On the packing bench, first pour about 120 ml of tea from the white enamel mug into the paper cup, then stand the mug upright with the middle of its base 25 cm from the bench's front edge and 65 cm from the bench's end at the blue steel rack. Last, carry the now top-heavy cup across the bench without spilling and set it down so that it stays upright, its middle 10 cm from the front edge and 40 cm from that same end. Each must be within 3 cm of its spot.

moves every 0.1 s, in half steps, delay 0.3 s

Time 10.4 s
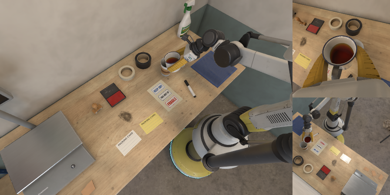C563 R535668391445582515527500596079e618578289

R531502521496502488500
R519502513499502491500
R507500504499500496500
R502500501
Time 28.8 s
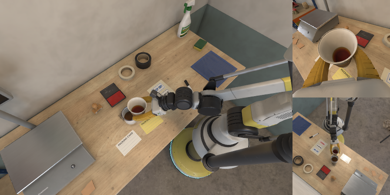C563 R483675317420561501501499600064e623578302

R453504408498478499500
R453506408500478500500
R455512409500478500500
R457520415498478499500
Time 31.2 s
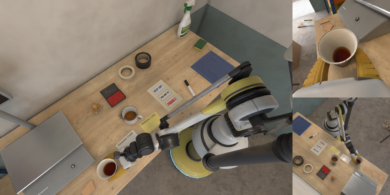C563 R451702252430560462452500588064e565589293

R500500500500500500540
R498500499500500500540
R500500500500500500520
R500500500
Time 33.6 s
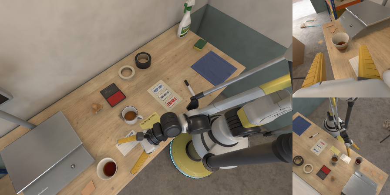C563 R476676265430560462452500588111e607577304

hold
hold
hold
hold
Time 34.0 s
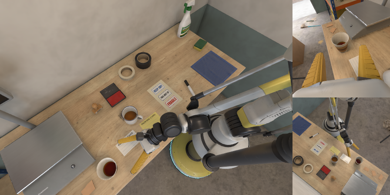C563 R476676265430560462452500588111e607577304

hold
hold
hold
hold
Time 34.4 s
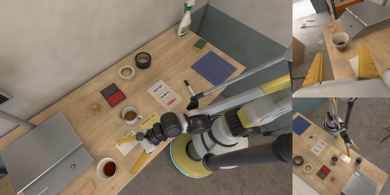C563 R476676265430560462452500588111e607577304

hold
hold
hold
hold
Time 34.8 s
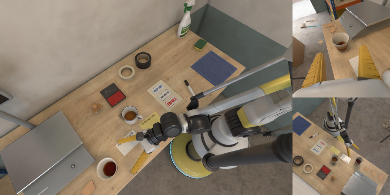C563 R476676265430560462452500588111e607577304

done
